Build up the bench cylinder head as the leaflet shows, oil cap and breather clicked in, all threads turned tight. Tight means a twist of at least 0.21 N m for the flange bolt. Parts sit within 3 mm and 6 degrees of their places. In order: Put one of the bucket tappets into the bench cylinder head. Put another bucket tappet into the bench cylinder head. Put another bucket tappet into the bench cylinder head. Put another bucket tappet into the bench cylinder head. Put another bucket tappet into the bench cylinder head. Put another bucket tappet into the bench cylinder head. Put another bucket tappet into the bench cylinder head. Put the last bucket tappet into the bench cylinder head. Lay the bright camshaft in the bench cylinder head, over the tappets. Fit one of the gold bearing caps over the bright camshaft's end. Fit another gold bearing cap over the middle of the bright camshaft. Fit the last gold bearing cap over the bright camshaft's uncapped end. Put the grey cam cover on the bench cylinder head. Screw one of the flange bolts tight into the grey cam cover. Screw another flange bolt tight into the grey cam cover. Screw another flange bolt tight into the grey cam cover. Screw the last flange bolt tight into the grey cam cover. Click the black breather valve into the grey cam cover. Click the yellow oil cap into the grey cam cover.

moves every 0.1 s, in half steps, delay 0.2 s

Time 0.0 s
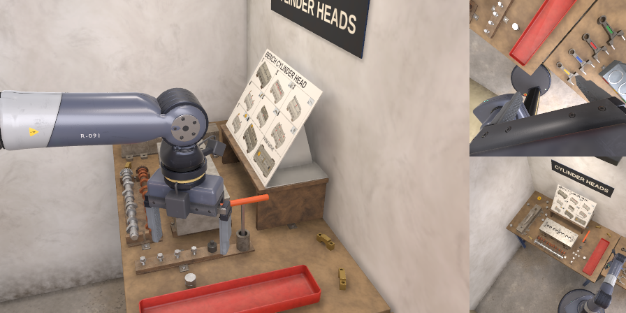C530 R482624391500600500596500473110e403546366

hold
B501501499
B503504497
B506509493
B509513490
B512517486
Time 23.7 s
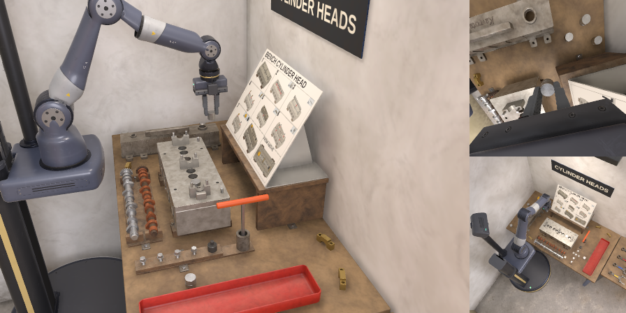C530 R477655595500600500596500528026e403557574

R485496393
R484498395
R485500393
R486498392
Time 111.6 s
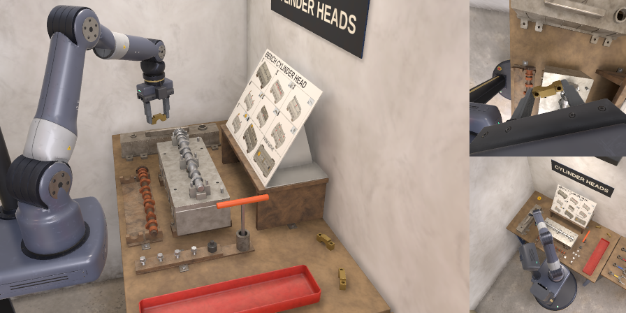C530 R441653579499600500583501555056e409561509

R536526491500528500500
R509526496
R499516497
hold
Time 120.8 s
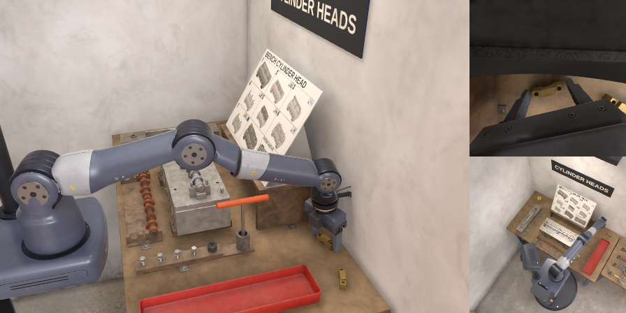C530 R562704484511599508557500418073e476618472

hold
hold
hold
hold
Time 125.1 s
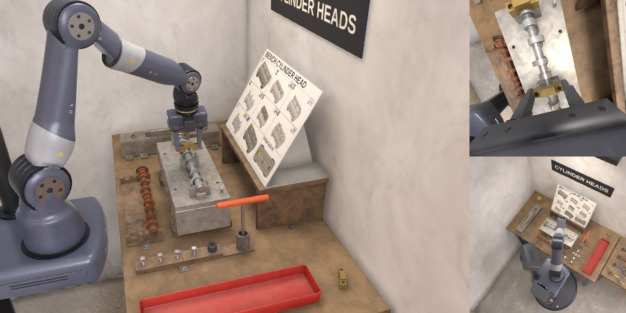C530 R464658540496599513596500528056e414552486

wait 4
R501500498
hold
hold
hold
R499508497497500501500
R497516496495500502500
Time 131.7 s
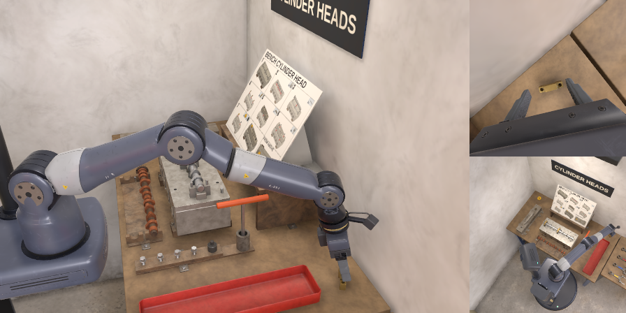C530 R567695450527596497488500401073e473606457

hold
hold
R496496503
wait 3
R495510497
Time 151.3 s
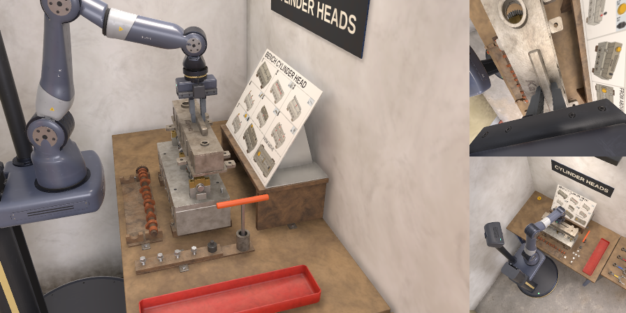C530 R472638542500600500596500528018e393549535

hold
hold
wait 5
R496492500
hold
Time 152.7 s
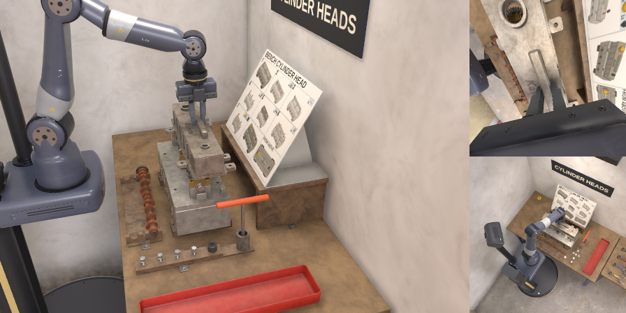C530 R472639542500600500596500528018e393548535

R470510489
R479522494
R490534497499500502500
R498538499
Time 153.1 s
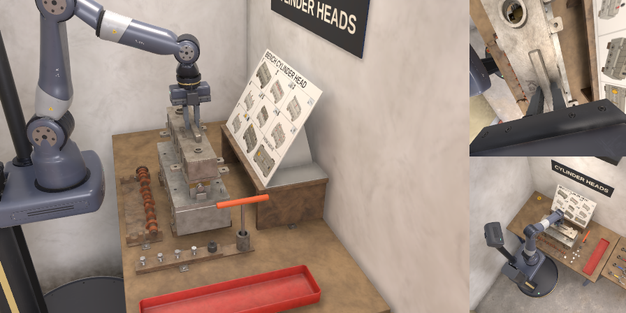C530 R466643540500600500596500528018e390548534

R498538499
R498526499
R498516499
R498512499
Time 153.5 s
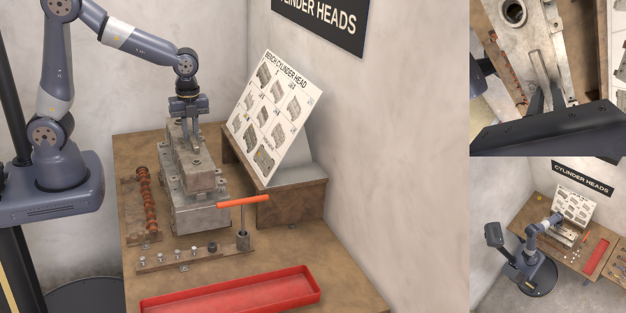C530 R466653540499600500596501528018e395549535

R496512498
R496510498
R496506498
hold
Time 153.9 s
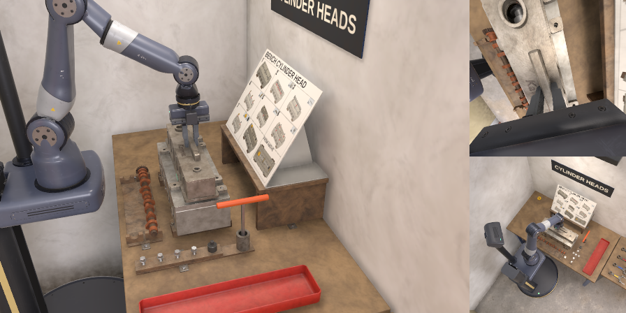C530 R466657540500600500596501528018e397550535

hold
R497506501500500500512
hold
hold
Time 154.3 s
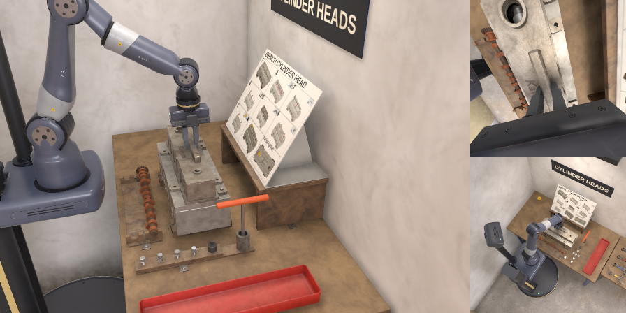C530 R466658540500600500596500528020e397550535

hold
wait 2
R499486497
R498470495
R495452484
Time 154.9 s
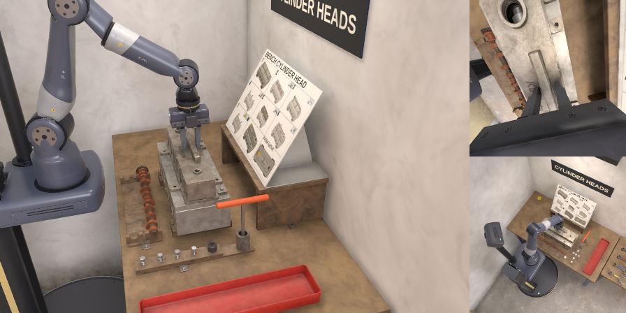C530 R466658540499600500596501528030e397550535

R488440467
R478456437
R470484410500502500500
R467502398
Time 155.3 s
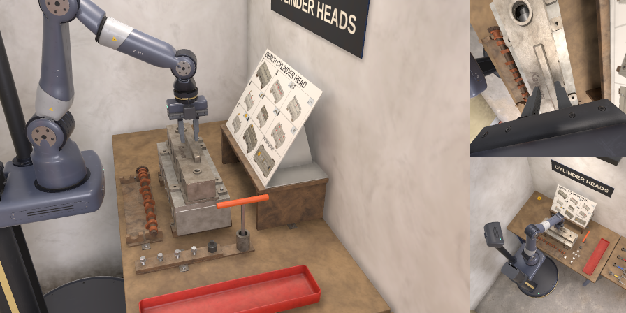C530 R463647533500600500596500528030e389547533

R467504398
R466506399
R465506397499502502500
R467506398
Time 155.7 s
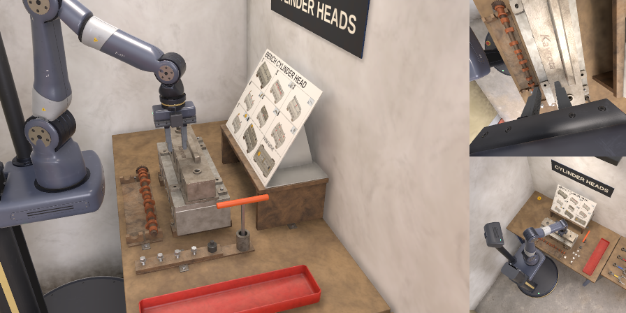C530 R457648514500600500596500527030e385546528

R469506399
R467508398
R469512399498502499500
R471522404
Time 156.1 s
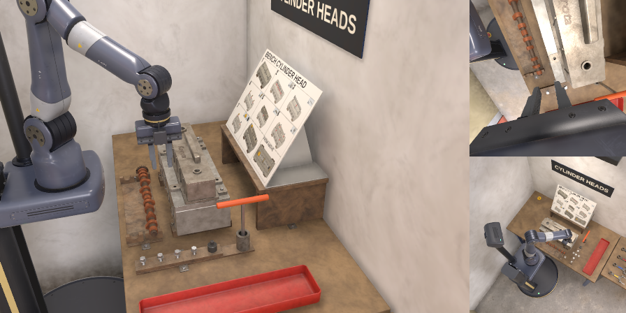C530 R449649491499600501596501526030e385547523

R471534411
R476548425
R480560438
R485570454
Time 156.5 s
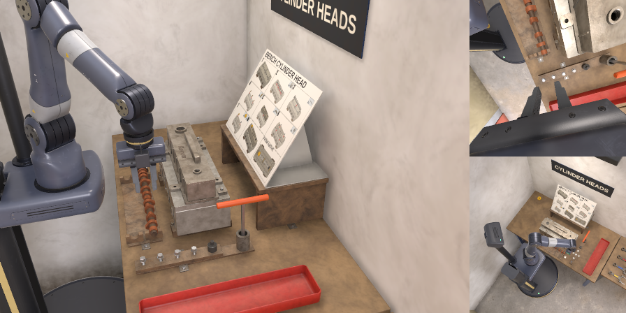C530 R442655472500600500597500525030e389549514

R489574469500502500500
R494576481
R497576489
R497574496
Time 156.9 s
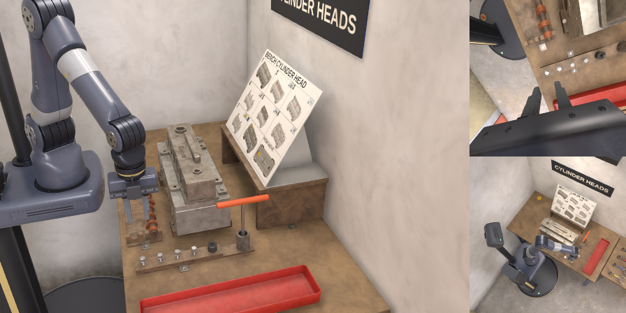C530 R439670462500600501597500525030e396554504

R498568499
R499552502
R499534502
R499516502
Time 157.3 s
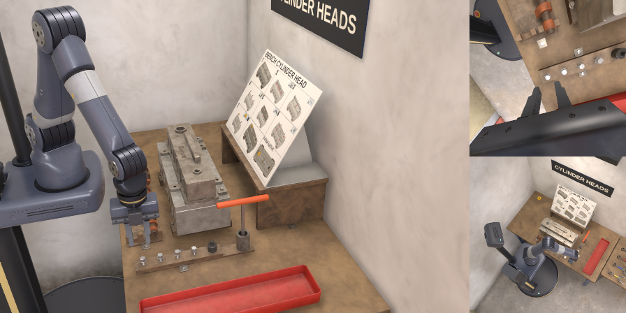C530 R439686461499600501597500525030e403560496

hold
hold
hold
hold
hold
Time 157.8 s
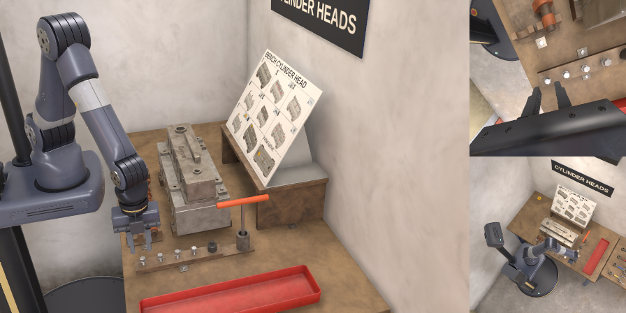C530 R439689462500600500597500525030e404561495

hold
hold
hold
R502500501
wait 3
R498516504500496500488
R497534505498494499500
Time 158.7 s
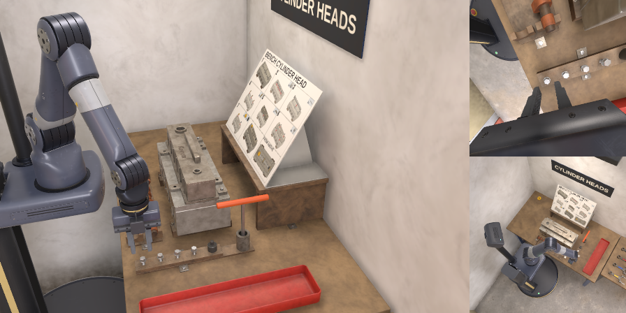C530 R439689462500600500597500525030e404561495

R498542504
R499536502500498500500
R499520502500498500500
hold
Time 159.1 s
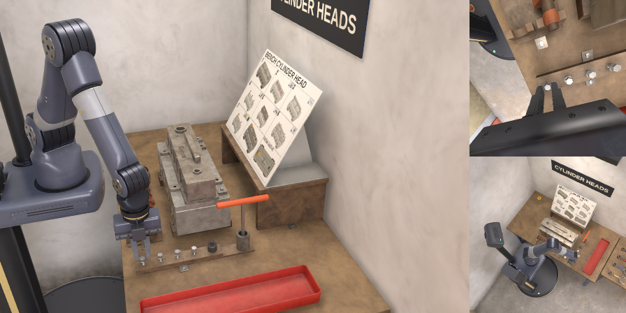C530 R439698462500600500596500528018e408565492

R500498500
hold
hold
hold
R499500502500500500482
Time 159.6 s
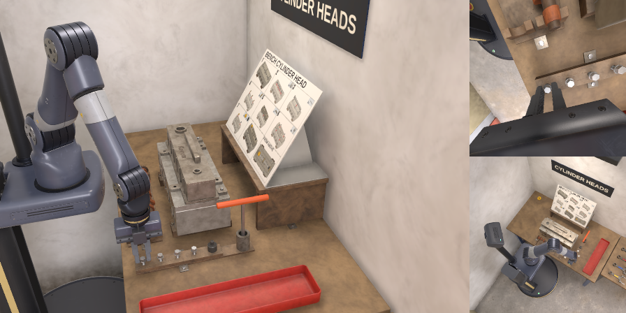C530 R439698462500600500596500528018e409566492

hold
hold
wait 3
R500486500
R499468502
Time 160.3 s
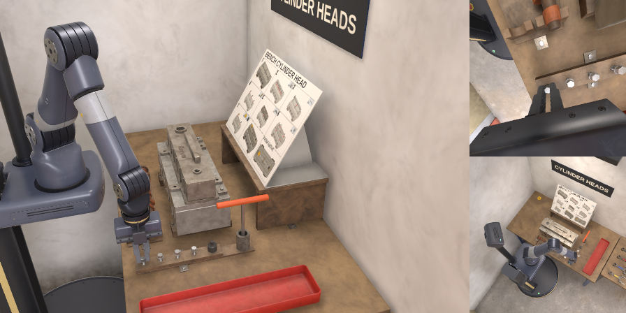C530 R439698462500600500596500528011e409566492

R500444509500498500500
R499424520500492500500
R499414542500484500500
R499422567500476500500
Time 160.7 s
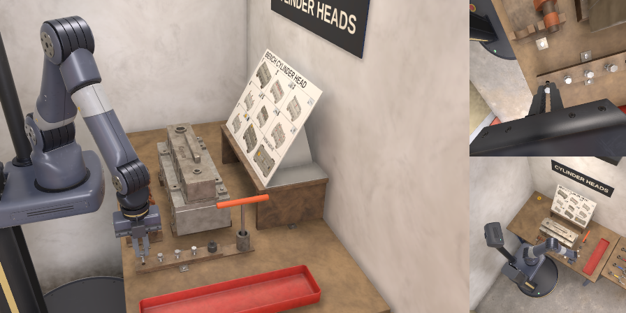C530 R439689464500600500596500529011e403559498

R500442588500468500500
R499462598502464501500
R497472606502460501500
R499476607502460501500
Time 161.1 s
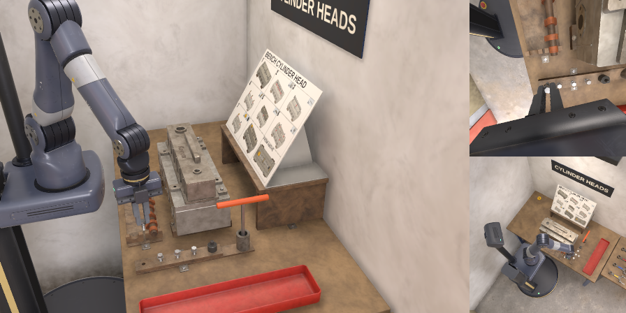C530 R439675479500600499588500548011e394551514

R498478609502460501500
R499478607502458501500
R499478607500458500500
R498478609503460499500
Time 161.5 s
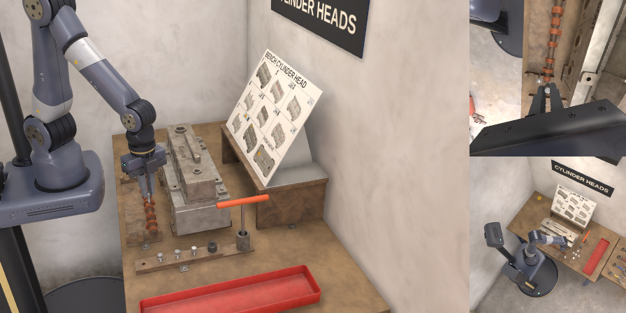C530 R439669502499600499570501572011e386547525

R499480607503460499500
R500480606502460501500
R501478608502460501500
R500476610502460501500
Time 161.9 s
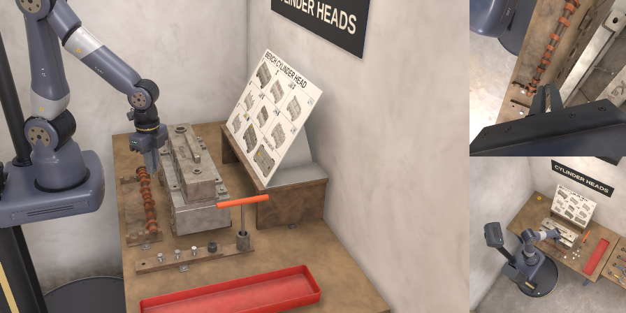C530 R439664526500600499544501590011e380545532

R499478607502460501500
R500480606502460501500
R501494590503466499500
R501510568503474499500
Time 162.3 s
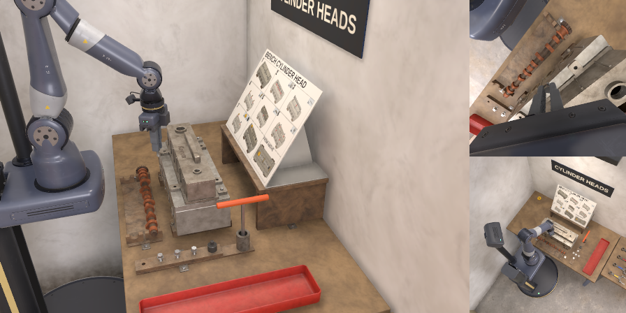C530 R439660549499600499515502599011e378545536

R502522539502486501500
R503526513
R500518500
hold
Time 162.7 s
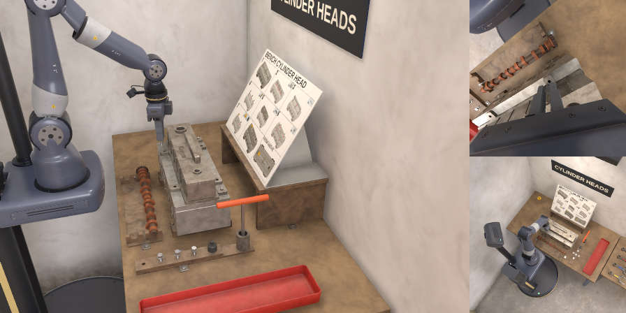C530 R439662562499600499499501600011e383546539

hold
hold
hold
hold
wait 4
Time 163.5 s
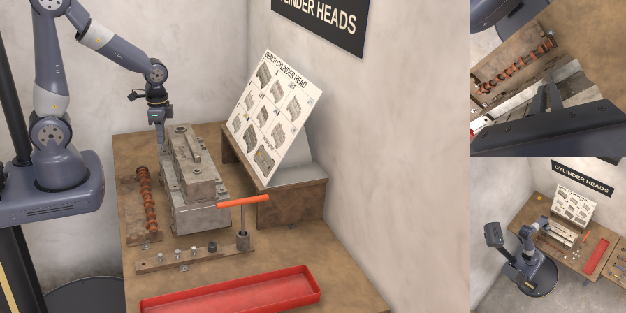C530 R439664561499600499500501600011e383546539

R499500497
hold
R501498498
hold
R501500498
R505508498503498499500
R508516497
R508518497
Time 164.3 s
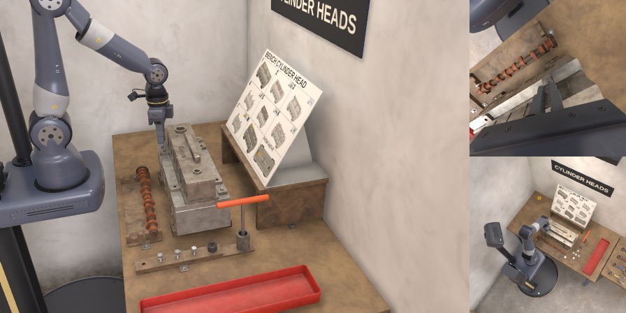C530 R440664561500600500499500600011e384546539

R503516499500498500500
R500516500
R501518498
R501514498
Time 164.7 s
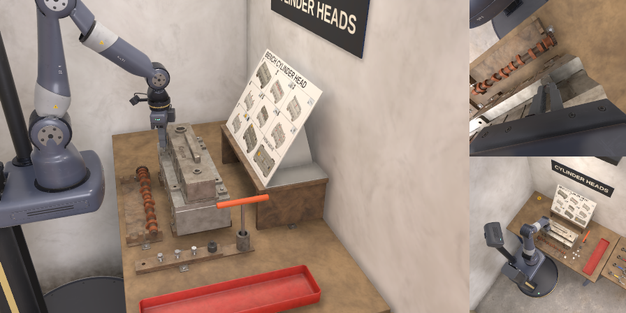C530 R441668561500600501498499600011e387547541

R499510497
hold
hold
R501500498500524496500
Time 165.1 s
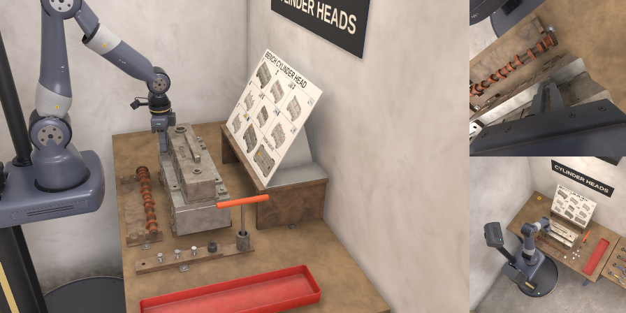C530 R441670561500600501498499600011e389548541

R501500498500550491500
R501500498503578490500
R501500498507600490500
R501500498511608492500
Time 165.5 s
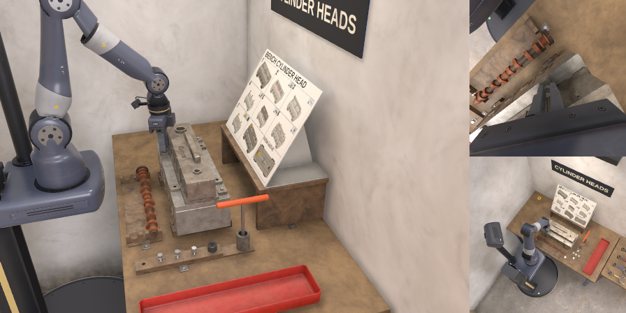C530 R441670562503600501523499597011e387547541

R501500498512614495500
R501500498513612497500
R501500498513614500500
R501500498513612500500
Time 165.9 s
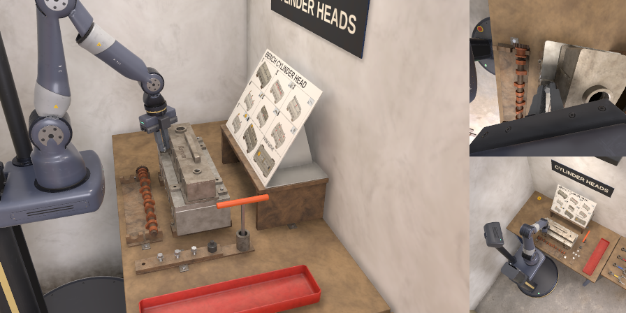C530 R441670562508600501587492549012e386547540

R501500498512612499500
R501500498512614499500
R499500497511612501500
R499500497511614501500
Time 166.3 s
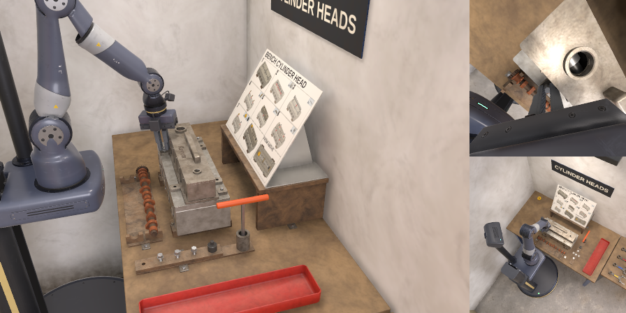C530 R441670562509600502594493467011e386547540

R499500497511614501500
R499500497510614503500
R499500497512612504500
R499500497512610504500
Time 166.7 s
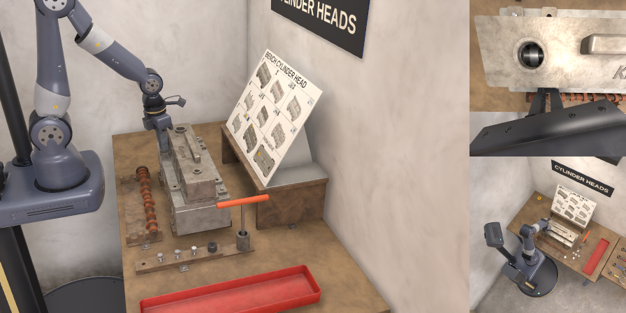C530 R441670562510599502537499407011e385547540

R499500497512612504500
R499500497513612502500
R499500497513612502500
R500500500514614503500
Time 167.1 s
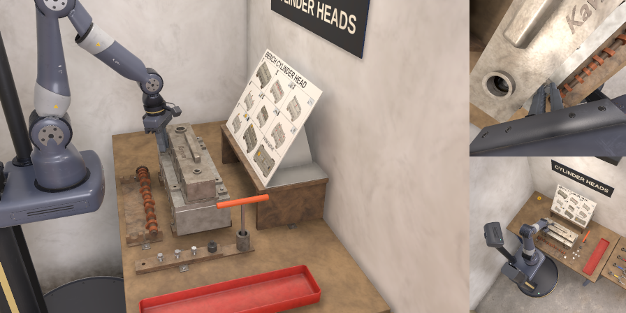C530 R441670561509600501456505411011e386547540

R500500500515612501500
R501500498513612500500
R501500498512612499500
R501500498511614501500
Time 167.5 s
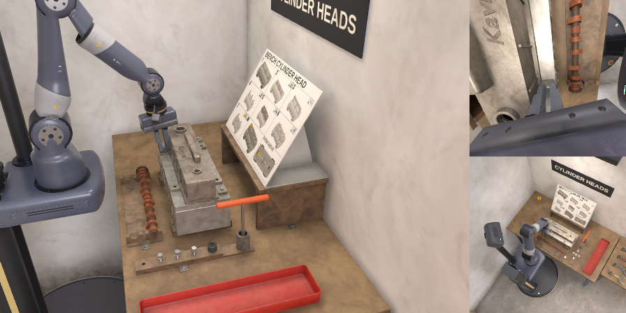C530 R441670561508600502404509474012e386547540

R501500498511612501500
R501500498512610499500
R501500498509604500500
R501500498504564500500
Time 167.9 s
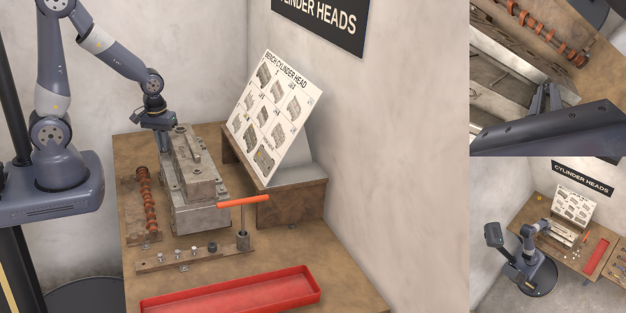C530 R441671561508600502418505557011e386547540

R501500498503522499500
hold
hold
R501500498498500499510
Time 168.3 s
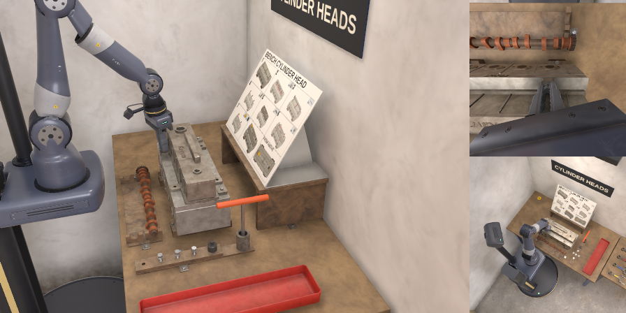C530 R441671561509600503446503584011e386547540

R501500498498500499507
hold
hold
R498498499500492500500
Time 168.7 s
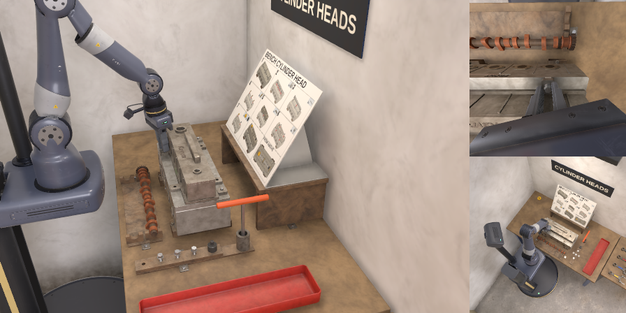C530 R441671561509600502446503584018e386547540

R496492498496452498500
R496488498492412498500
R495488497490394497500
R495492497490388497500
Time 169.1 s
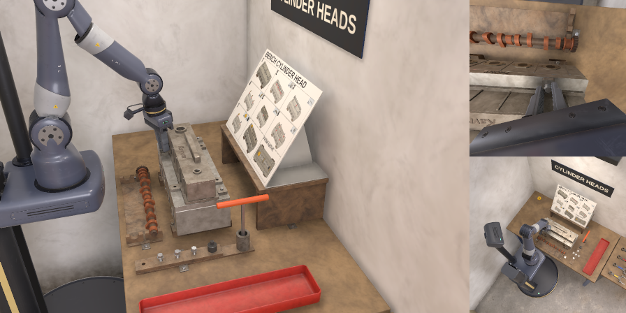C530 R441670561510600502427505568018e384546540

R496496498490388497500
R498498499490388497500
R500498500490390497500
R501498498488390496500
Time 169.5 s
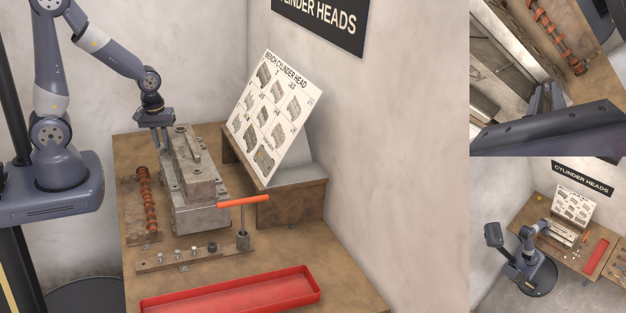C530 R440668561509600503402510481018e383546539

R501500498488388496500
R498500499490388497500
R498500499490390497500
R499500497490390497500
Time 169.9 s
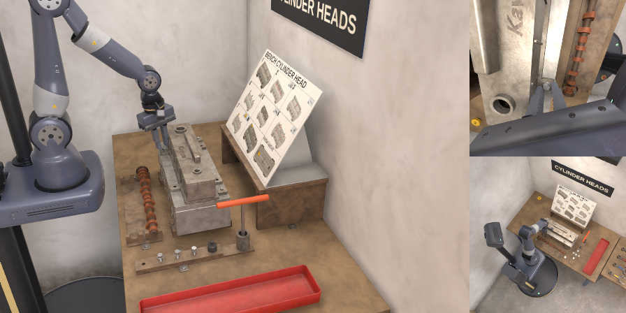C530 R440668561510600502441508420018e383546539

R501500498490388497500
R500500500490388497500
R500498500488388496500
R498498499488390496500
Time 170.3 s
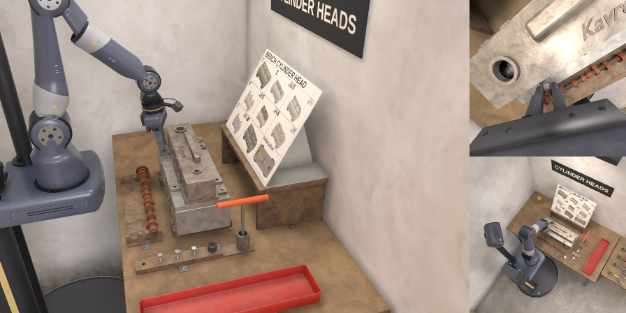C530 R440668561509600503520501402018e383546539

R501500498490390497500
R501500498490390497500
R500500500490388497500
R498500499488390496500
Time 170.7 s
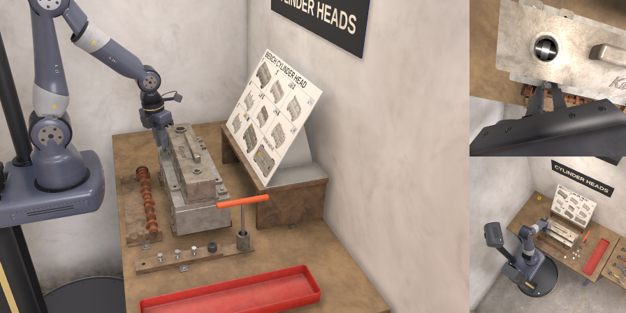C530 R440668561509600503586493449018e383546539

R499500497488388496500
R499498497490388497500
R500498500490390497500
R500500500490388497500
